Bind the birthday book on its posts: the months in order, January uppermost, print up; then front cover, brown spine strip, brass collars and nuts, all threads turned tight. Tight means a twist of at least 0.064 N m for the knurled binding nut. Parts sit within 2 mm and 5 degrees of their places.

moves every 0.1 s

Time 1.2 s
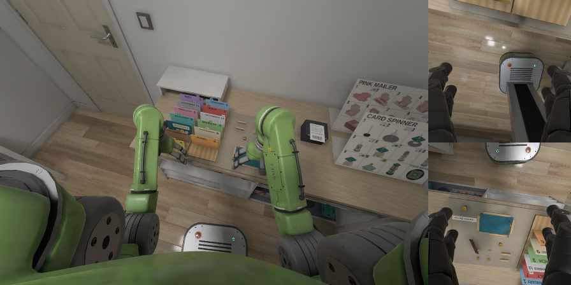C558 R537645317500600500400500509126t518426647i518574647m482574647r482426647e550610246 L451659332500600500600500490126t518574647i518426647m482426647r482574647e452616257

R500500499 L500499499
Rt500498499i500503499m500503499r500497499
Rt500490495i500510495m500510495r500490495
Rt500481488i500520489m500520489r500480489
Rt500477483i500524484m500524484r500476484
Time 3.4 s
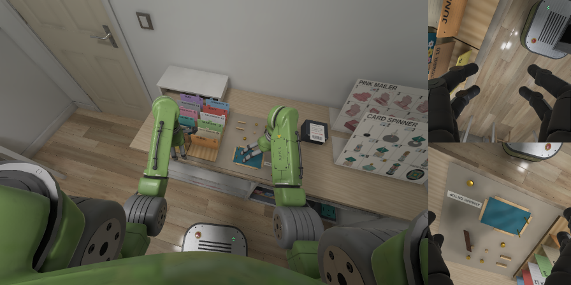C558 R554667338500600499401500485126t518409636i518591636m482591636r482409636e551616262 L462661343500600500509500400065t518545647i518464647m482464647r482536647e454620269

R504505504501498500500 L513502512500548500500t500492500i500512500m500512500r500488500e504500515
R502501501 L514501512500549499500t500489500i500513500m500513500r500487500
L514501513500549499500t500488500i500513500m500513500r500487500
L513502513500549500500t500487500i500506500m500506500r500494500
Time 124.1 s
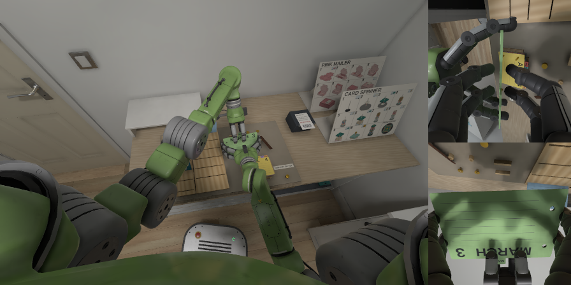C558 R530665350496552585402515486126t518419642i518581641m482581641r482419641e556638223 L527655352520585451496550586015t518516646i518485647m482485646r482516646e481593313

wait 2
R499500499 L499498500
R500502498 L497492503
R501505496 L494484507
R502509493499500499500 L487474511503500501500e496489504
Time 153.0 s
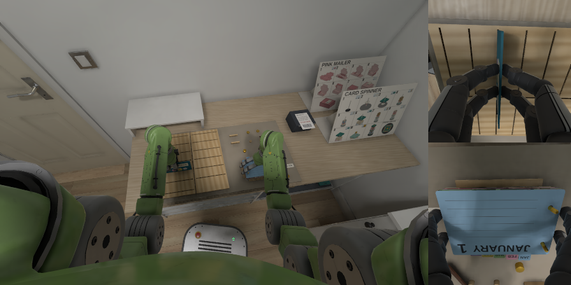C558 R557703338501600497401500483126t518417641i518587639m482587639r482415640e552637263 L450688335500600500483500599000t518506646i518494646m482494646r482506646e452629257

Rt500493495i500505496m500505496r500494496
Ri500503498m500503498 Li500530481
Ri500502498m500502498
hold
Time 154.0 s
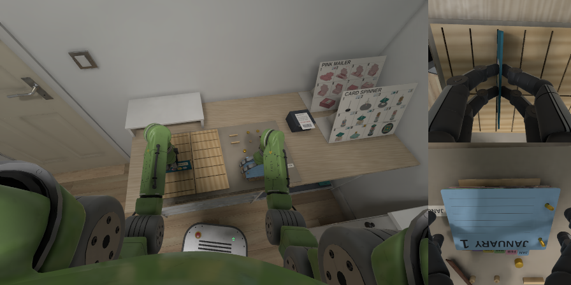C558 R557700338501600498401500483126t518410636i518591635m482591635r482409636e552637263 L450684335500600500483500599000t518506646i518494646m482494646r482506646e452628257

R496462495509499500500 L516459502
R494465492515499500500 L526456505
R494473491518499501500 L534459506
R493479491518500501500 L538462508
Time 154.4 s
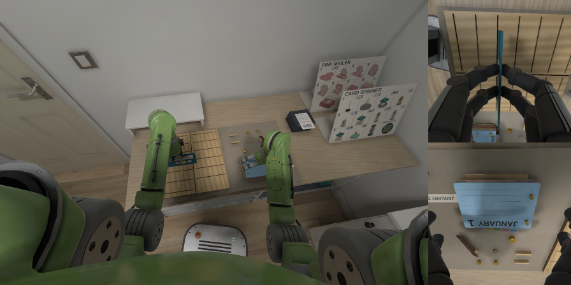C558 R555686336501599516402503482126t518410636i518591635m482591635r482409636e551637251 L460668337500600501483499599000t518506646i518494646m482494646r482506646e453621261

R492481492519500501500 L540464509498501499500
R491481493519499501500 L544471510495501498500
R489481493519499501500 L548479512492501496500
R487480495519499500500 L550489512489501495500
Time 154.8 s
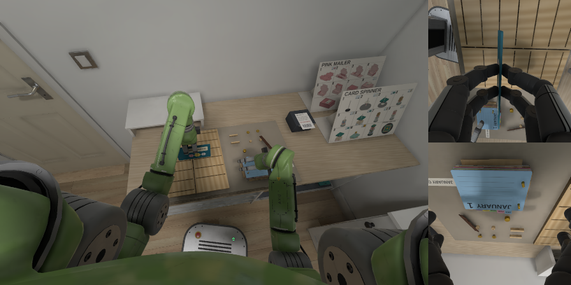C558 R551678335499591541402507483126t518410636i518591635m482591635r482409636e550638234 L477656341502600494485506599000t518506646i518494646m482494646r482506646e457611272

R484480496520499500500 L551495512487502494500
R481480499520499501500 L553498512486502493500
R479480500519499501500 L553498513486502492500
R476479502519499501500 L553499513487502492500
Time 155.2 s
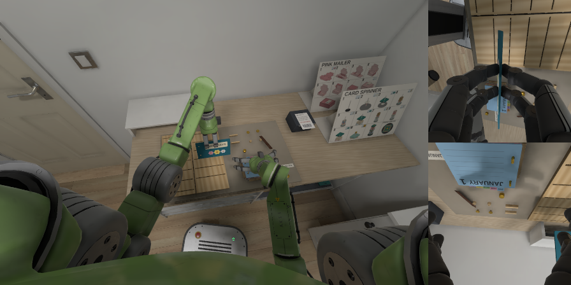C558 R544670335499577564402511484126t518410636i518591635m482591635r482409636e553637220 L499654346509596475489526596000t518506646i518494646m482494646r482506646e466601290

R473479504520499501500 L552501513487502493500
R472479505520499501500e512497490 L551502513487501493500e528486545
R473480505518498501500e511498495 L548502512488501493500e528492542
R478484504514499500500e509498498 L537502509491501494500e522496532
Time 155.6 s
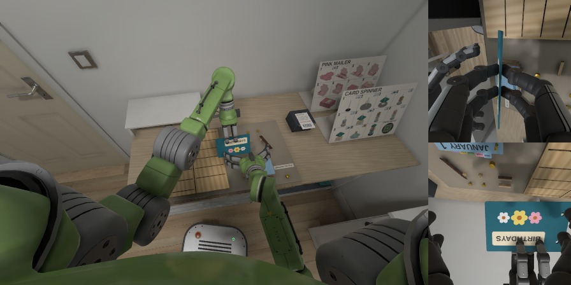C558 R533660337497558581402514486126t518410636i518591635m482591635r482409636e560635214 L520654350516589457494545589000t518506646i518494646m482494646r482506646e477594307

R484490502510499500500 L524501506494501496500
R491494500 L511500503
hold
R498499498501500500500
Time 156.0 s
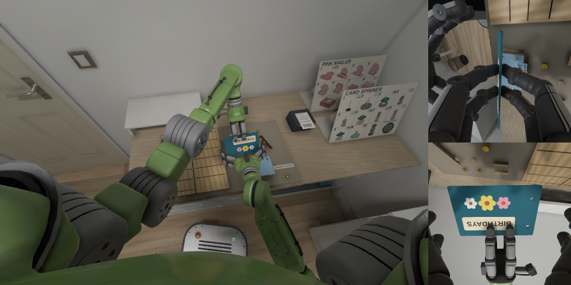C558 R529657338496551586402515487126t518410636i518591635m482591635r482409636e563635214 L527654352519585451496550586000t518506646i518494646m482494646r482506646e481592313

hold
L499500499
hold
hold
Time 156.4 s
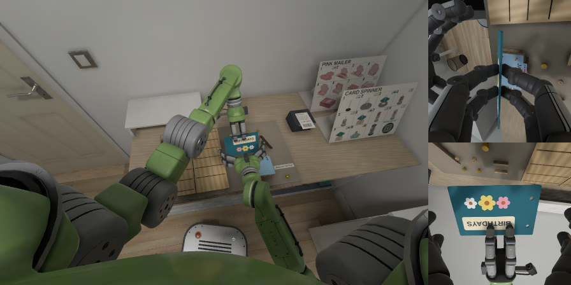C558 R529657338496550586402515487126t518410636i518591635m482591635r482409636e563635214 L527654352519586452496550587000t518506646i518494646m482494646r482506646e481592313

hold
R499499499 L499500499
hold
hold
hold
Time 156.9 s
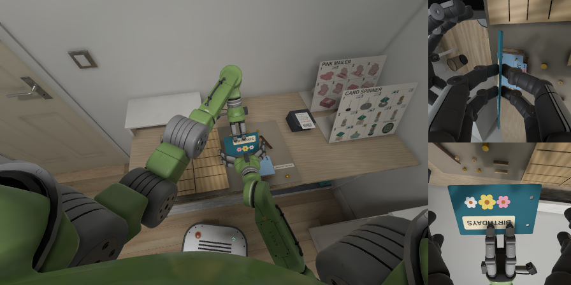C558 R529657338496550586402515487126t518410636i518591635m482591635r482409636e563635214 L527654352519586452496550587000t518506646i518494646m482494646r482506646e481593313

R500502505
R501506511499500500500
R502511520498501500500
R502514526498501500500
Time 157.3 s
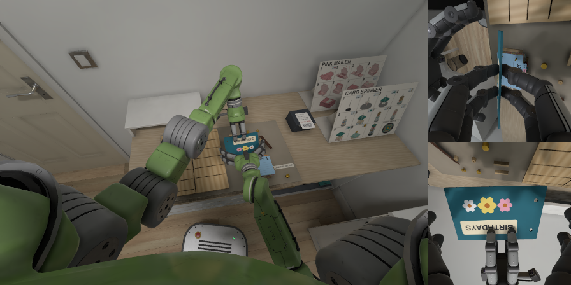C558 R529659343497551586402515487126t518410636i518591635m482591635r482409636e560636218 L527654352519586452496550587000t518506646i518494646m482494646r482506646e481593313

R502513523498501500500
R501509515
R501504507
hold
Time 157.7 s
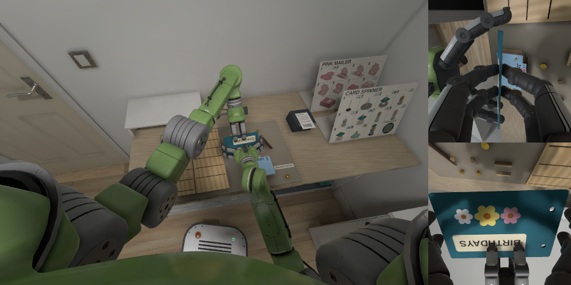C558 R530664350497553585402515488126t518410636i518591635m482591635r482409636e556638224 L527654352519586452496550587000t518506646i518494646m482494646r482506646e481593313

hold
Rt500502502i500498502m500498502r500504503
R499500499t500508506i500492506m500493506r500509507
Rt500512508i500488508m500489508r500512508
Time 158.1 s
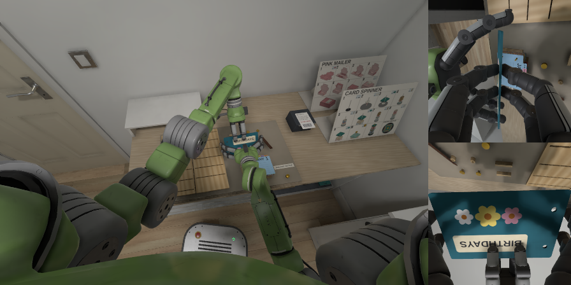C558 R530664350497553585402515488126t518412638i518589637m482589637r482413639e556638224 L527654352519586452496550587000t518506646i518494646m482494646r482506646e481593313

Rt500505503i500489507m500489507r500507504
Rt500498499i500499501m500498501
Rt500506502i500487505m500486506r500518507
Rt500518506i500472509m500472509r500533510
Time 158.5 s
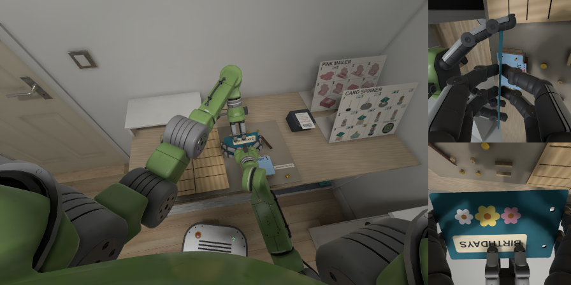C558 R530664350497553585402515488126t518417641i518584641m482584641r482416641e556638224 L527654352519586452496550587000t518506646i518494646m482494646r482506646e481593313

Rt500526508i500461510m500460510r500544511
Rt500523507m500461510r500543510
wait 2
Rr500542510
Lt500484491i500523487m500524486r500475485
Lt500494497i500508496m500509496r500491496
Lt500501500i500499500m500499500r500501500
Lt500501500i500499500m500499500r500501500
Lt500501500i500499500m500499500r500501500
Lt500501500i500498500m500498500r500501500
